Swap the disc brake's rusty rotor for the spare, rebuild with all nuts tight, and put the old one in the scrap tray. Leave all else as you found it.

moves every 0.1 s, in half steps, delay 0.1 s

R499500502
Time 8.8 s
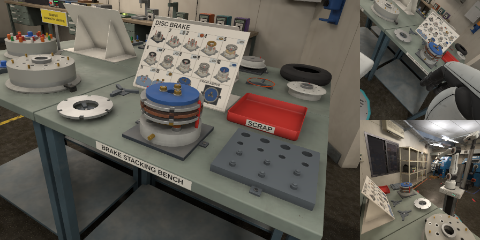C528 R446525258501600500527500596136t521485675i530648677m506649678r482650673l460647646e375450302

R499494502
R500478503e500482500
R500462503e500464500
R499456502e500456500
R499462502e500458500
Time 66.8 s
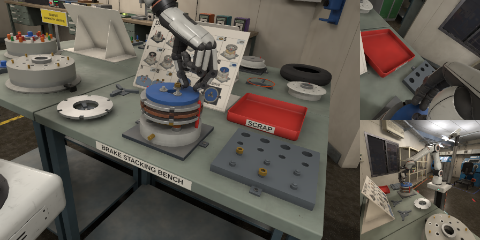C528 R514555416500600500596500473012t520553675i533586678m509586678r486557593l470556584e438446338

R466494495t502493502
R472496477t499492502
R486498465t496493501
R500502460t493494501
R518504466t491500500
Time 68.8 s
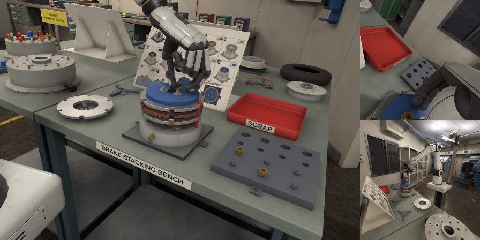C528 R511555410500600500596500473024t517541677i533586678m509586678r486557593l470556584e437444333

R516498532t505506499
R498498536t506501500
R481496526t505498501
R470496513t503495501
R469496495t501495501
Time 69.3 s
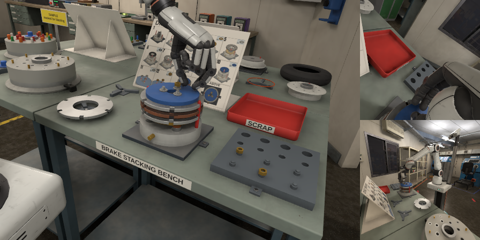C528 R512555417500600500596500473014t523551676i533586678m509586678r486557593l470556584e438446338

R473496480t499495501
R474498481499500494500t496496501
R477502491497500490500
R486502499497500490500t496501500
R494500501t499501500r500500501l500500501
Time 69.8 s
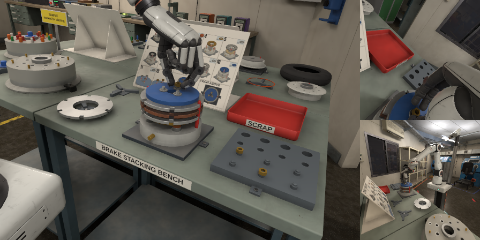C528 R505555415505600499596495473020t522545677i533586678m509586678r486557593l470556584e434445335

hold
hold
Rt501501500
hold
R501498498500496500500t500506500i500495500m500496500
R500498500500492500500t500506500
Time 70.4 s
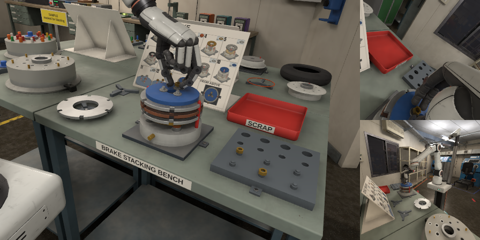C528 R505555415506600498596494474018t521546677i533586678m509586678r486557594l470556585e434445335

R498498499502488501500t500506500i500495500m500495500
R498498496502484501500t500502499i500500499m500499500
R498498496500468500500t500505498i500499499m500498498r500501498l501500498
R498498496500442500500t500509497i500498499m500496498r500500496l501501496
R499498494502426501500i500497499m500495498r500500496
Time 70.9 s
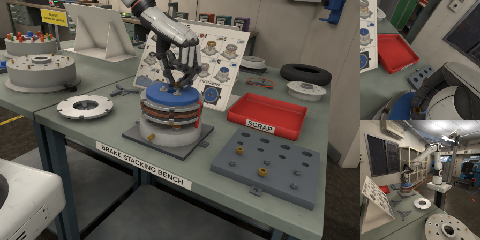C528 R504555415506600499600494496010t522551676i533582677m509584678r486557593l470556584e432442327

R499496494502430501500t501509497r500500496l501501496
R499496494503440500500i499497499r500500496l501501497
R500498497504446501500m499494498r500500496l501501497
R500496497503454502500t500508498r499501496l500501497
R500492497502468501500t500507498r499501496l500500497
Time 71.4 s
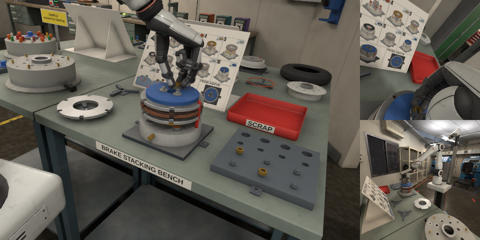C528 R504555415505600503585494553008t522553676i533581677m509584678r486557586l470557578e429440316

R501486498503482500500r500501496l500501497
R501484498503488500500
R510480493502502501500r500501497l500501497
R526476482500524500500
R548478466500546500500t499508498r499502498
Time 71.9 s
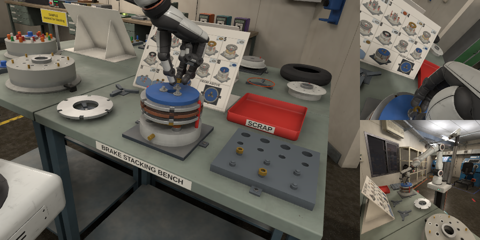C528 R506551414505600504579494561008t522552676i533581677m508583678r486558581l469559573e427440313

R571486451500562500500t499507498
R588494441498570499500t499508498r499502499
R598498435497576498500
R602498433497578498500
R604498430497580498500
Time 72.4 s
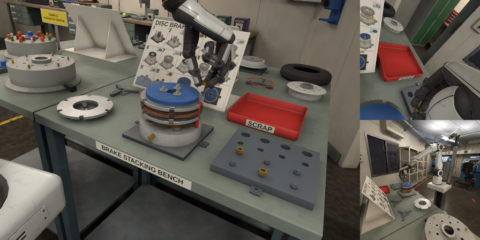C528 R528548399505600502600495504008t521552676i533580677m508583678r486560579l469559572e435441321

R601504431497578498500
R597516433495574496500
R592536436495566496500
R587558440497558498500
R583572442497550498500
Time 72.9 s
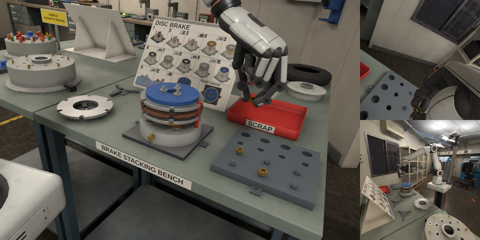C528 R554554381504600498580496440008t521552676i533580677m508583678r485560579l469559572e455450336

R578578446497544498500
R570578450497542498500
R563574452497538498500
R553560462500530497500
R539542471500522497500
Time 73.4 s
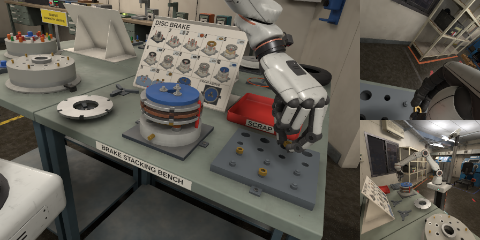C528 R574574368502600495551495414008t521552676i533580677m508583678r485560579l469559572e477467344

R521526481500514497500
R507510490498506499500
Rt499506498i500498500r500501500
Rt499504499i500499500m500495498
hold
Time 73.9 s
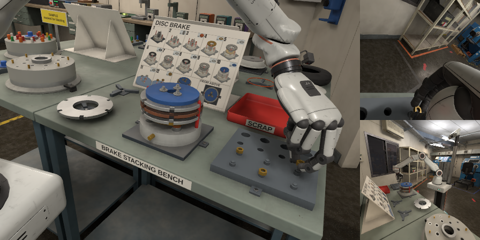C528 R578579364502600495543494410008t521552676i533580677m508583678r486561579l469559572e481471345

R498502499
R498512499t500506498m500496498
R498518499
R498516499
R498512499501500498500
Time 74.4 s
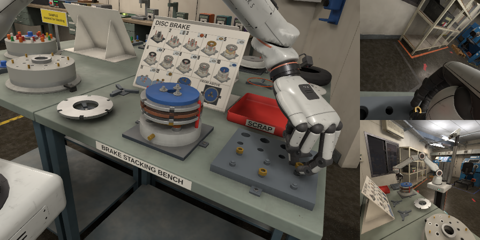C528 R579582364502600495543494410009t521552676i533580677m509583678r486561580l469559572e482473346

R498508499
R497504498
R498502499
R498502499
hold
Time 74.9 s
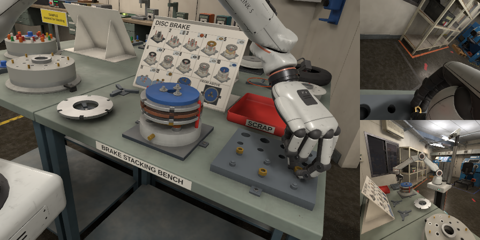C528 R579584365503600495543494410008t521552676i533580677m509583678r486561580l469559572e482473346

Rt500506498i500498499m500494497
Rt500507498
Rt500508498i499498499
Rt500504499i499499500m500497499
Rt500501500i500501500m500500501
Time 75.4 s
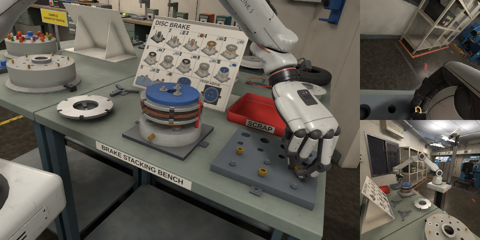C528 R579584365503600495543495410008t521552676i533580677m509583677r486561580l469559572e482473346

Rt500499500m500501500
Rt500498500i500502500m500502500
Rt500497500i500503500m500502499
Rt500497500m500502500
Rt500496500
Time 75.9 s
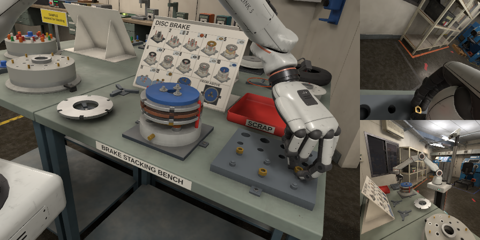C528 R579584365503600495543494410012t521551676i533583677m509586678r486561580l469559572e482473346

hold
R496500499t500496501m500499500
R496496499t500496501
R497482500t500496501
R497458500r501500500l499500500
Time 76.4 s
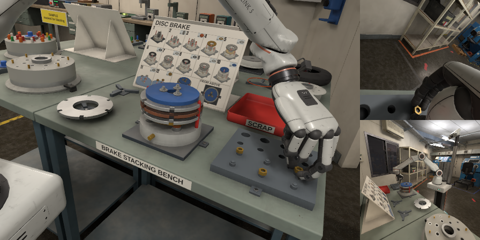C528 R579584364503600495543494410016t521547676i533584677m509586678r486561580l469559572e482472346

R493428502500494500500i500501500r501497504l500498505
R481406509500486500500t501500500i500502501m500501500r500497509
R468394516500476500500r499499507l502498508
R456390522499466502500r499499504l501500505
R442400532500456503500i500501500r500500503l500500504
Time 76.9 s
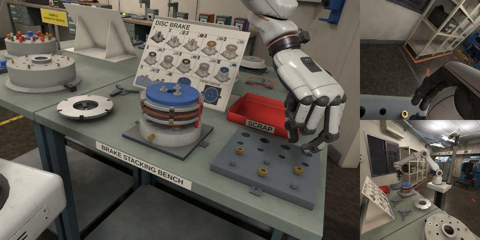C528 R574561367504600496555494417019t521546676i533586678m509587678r486558588l469556579e468458340

R425416541502448501500r500500503l500500502
R410444548502442501500r500500503l500500502
R400472555500440503500r500500503l501500502
R393490560502438504500l501499502
R395496561502438504500r500499502
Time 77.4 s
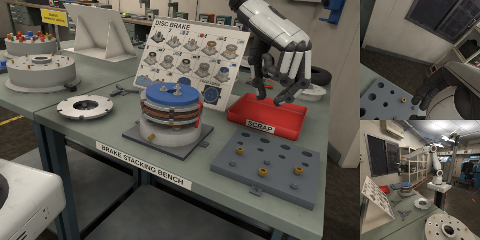C528 R551545381504600497590495457019t522546676i533587678m509587678r486558592l469557583e443444327

R395498561502438504500
R393500560504438505500
R393500560504438505500
R396500560504438505500
R402504559502440504500
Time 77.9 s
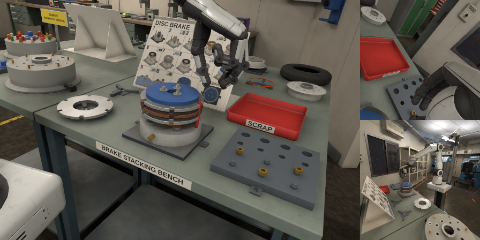C528 R522545398504600499599496515019t522546676i533587678m509587678r486557593l470556584e428440314

R410506555502444504500
R424508546502454507500
R443510533502464507500
R467508521502478504500
R487504508
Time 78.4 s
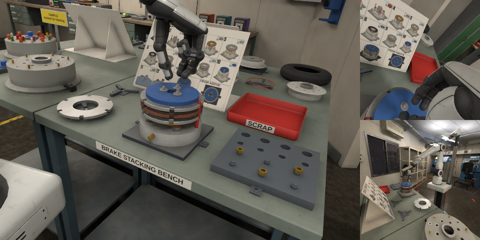C528 R501547410502600500583498556019t522546676i533587678m509587678r486557593l470556584e424440309

R499500502503498502500
hold
hold
Rt500497501i501506501m500501500
Rt499475504i502532501m501518502r499501508l500499502
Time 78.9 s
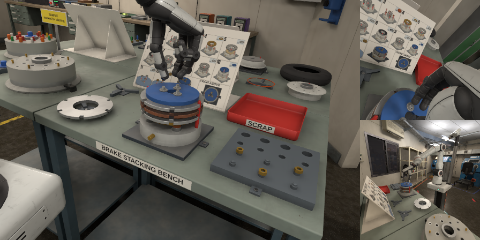C528 R501548411502600501582498558019t522546676i534587678m509587678r486557593l470556584e424440309

Rt499441498i501567490m500552497r497515540l501501524
Rt499418480i498578476m498574484r493564563l495529557
Rt500430471i496559472m496571473r493617542l488589553
Rt499460476i495529481r499604510l485616509
Rt501486488i497514489r504558488l491585479
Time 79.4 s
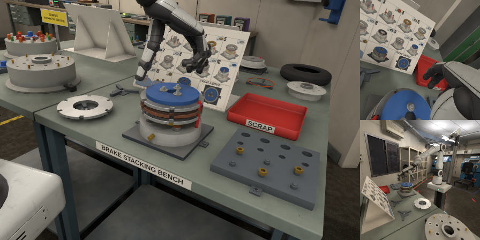C528 R501548411501600501582498558136t521455657i532676655m506671659r478647660l461615650e424440309

Rt501495495m500509493r504520490l499535475
Rm500506495r501510493l500512486
R498512499499500502500t500505502i500494506m500495506r500498504l503499502
R497534500t500510509i500488513m500489512r500489512l503494507
R497548500499500502500t500512511i500488512m500488512l503491510
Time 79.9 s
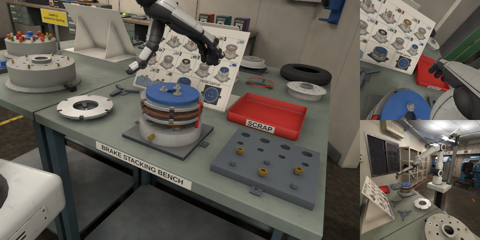C528 R500550411501600501582499558136t521450651i530681651m506680654r482681648l457675622e426440311

R498550499t500505505i500499500m500500499r500495504l501498502
R500546497t500505503i500497501m500498500r500498502l501500500
R500540497t500502502i500497503m500498502l500501499
R498534499t500501501i500499502m500499502l500501499
R498528499t500502501i500498501m500499501
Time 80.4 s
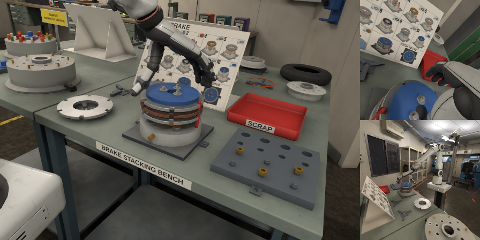C528 R500562411500600500582500558136t522461661i530672660m506672661r483672657l460667630e430440317

R500520500t500499500i500499501m500499501
R501514498t500499499i500498501m500499500
R501508498t500501500i500498501m500499500
Rt500506503i500496502m500498501
hold
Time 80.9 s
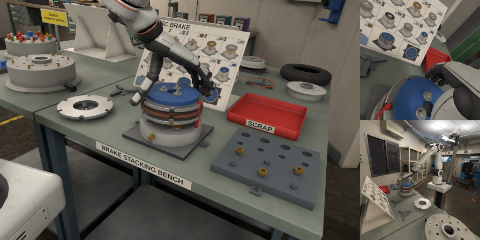C528 R500567411500600500582500558136t522461661i530670661m506671661r483672658l459668629e431441319

hold
Rr500497502l500497503
Rt500501501r500495504l501495505
Rr500498501l500499501
Rt500511505i500493503m500496502r499496503l500496503
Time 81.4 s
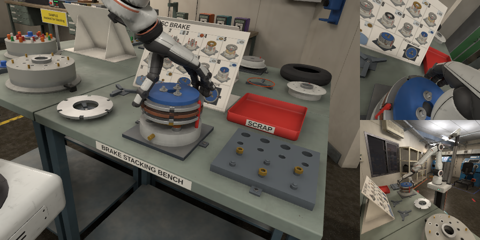C528 R500567411500600500582499558136t522467665i530667663m506670663r483668660l460664633e431441319

Rt500499498i500502500m500500501
Rt500499500i500501502m500497504r500496504l500496504
Rt500494497i500505498r500495504
Rt500496498i500503498m500496504r500495504l500497503
Ri500503497m500495504r500494504l500495504
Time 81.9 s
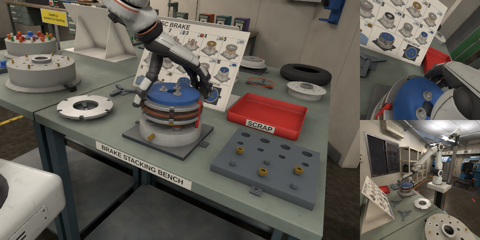C528 R500567411500600500582499558136t522466664i530668664m506666667r482663665l460660636e431441319

Rm500495504r500494504l500495504
Rm500497502r500499500l500495504
Rt500515506i500492504m500496500r500502498l500502498
Rt501530511i500484507m500492501
Rt502541511i499479508m500488501
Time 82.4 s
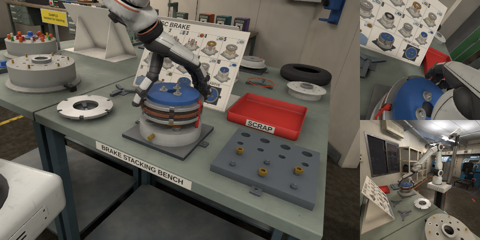C528 R501567411500600500582499558136t521471666i530666664m506662670r482661666l460656640e431441319

Rm500487502r500497501
R500500500t503536508i499480507m501484504r501493502l500498502
hold
Rt503535507m501484504
hold
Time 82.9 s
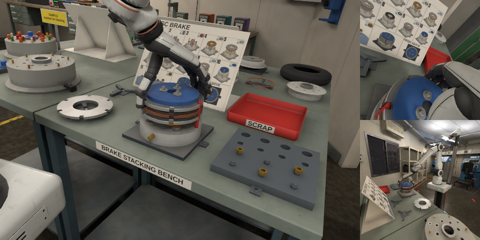C528 R500567411500600500581500558136t521476669i530663666m505661670r482660666l460656640e431441319

hold
hold
R498496499
R498492499
R500490500
R499486502t500534507r500496502
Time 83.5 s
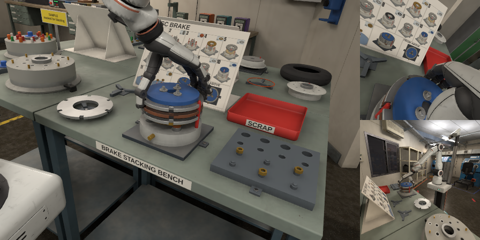C528 R500567411500600500581500558136t522476669i530663666m505661671r482660666l460656640e431441319

R499482502
R499478502
R499478502t499534507r500494502
R499476502t501538507m501487502
R499470502
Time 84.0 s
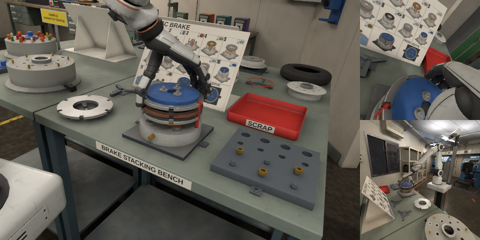C528 R500566411500600500581500558136t522476669i530663666m505660671r482660667l460656640e430441318

R499464502
R500456503
R500450503
R503442502
R510440497
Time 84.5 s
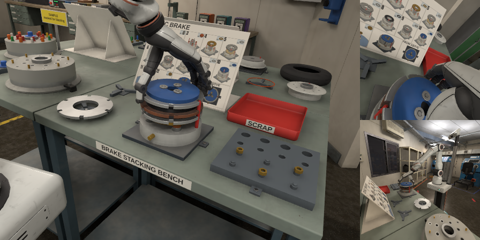C528 R500562411499600500581501558136t524477670i530664666m505661671r481659667l460656640e428440315

R530430483500494497500
R552438466501488498500
R563456462501486498500
R560478462500486500500
R559480464500486497500
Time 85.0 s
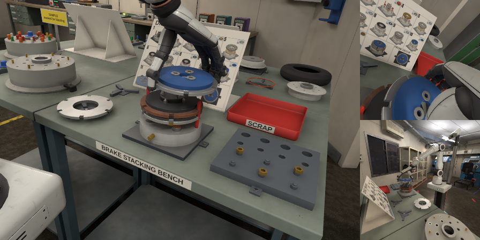C528 R511552404499600500576501565136t526477670i530664666m505661671r481659667l460656640e428440312

R560478460501486496500
R558480456501486496500
R559482457500486497500
R564482458500486497500
R572484454500484497500
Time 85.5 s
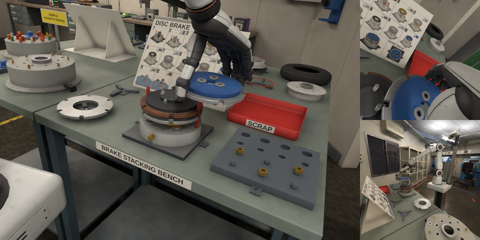C528 R527552393499600501566500575136t526477670i530664666m505661671r481659667l460656640e434441315

R580484445500480497500
R587494440500478497500
R591508438500478497500
R579536447501480498500
R561558458502484497500
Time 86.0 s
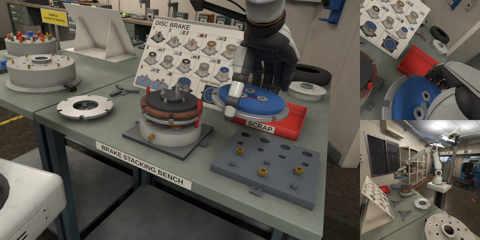C528 R551556378499600500549500587136t525477670i530664666m505661671r481659667l460656640e455446318

R540564470500490497500
R528554479500494497500
R517532487501496496500
R509514494
R504494498
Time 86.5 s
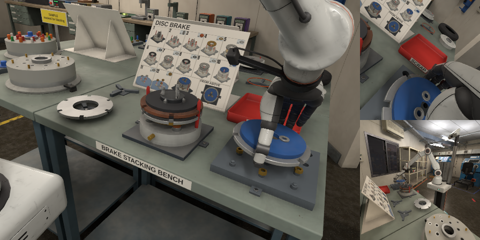C528 R561575372499600501541500591136t525477670i530664666m505661671r481659667l460656640e470453319

hold
R497480500500500497500
R496482499
R496484499
R495498496500498497500
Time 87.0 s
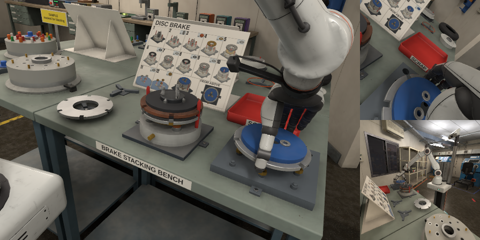C528 R561576372499600500541500591136t525477670i530664666m505661671r481659667l460656640e470453319

R494514495498498496500
R494520495
R497514498
R498502499
R497498498
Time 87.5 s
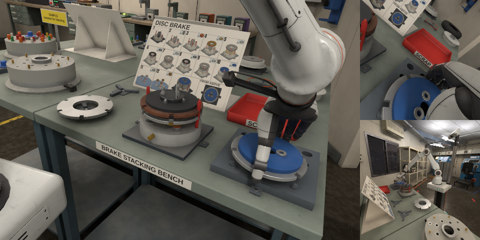C528 R561584371500600499541500591136t525477670i530664666m505661671r481659667l460656640e473456320

R497494498
R496492499
R496492499
hold
hold
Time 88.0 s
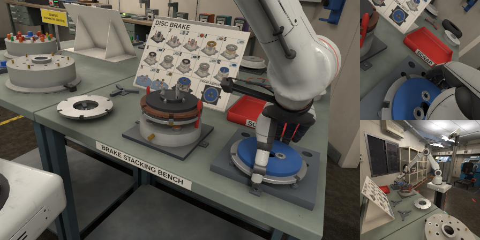C528 R561585371501600499541500591136t525477670i530663666m505660671r481659667l460656640e473456320

R497508498502500501500t502523506i500490504m500493501r501497501
Rt500502500i500499500m500499500r500499500
Rt500499499i500501499m500501499r500501499l500501499
R496506499t499499499i500501499m500501499r500502499l500502498
Rt498499499i500502498m500502498r500503498l500503498
Rt499498499i500502498m500502498r500503498l500503497
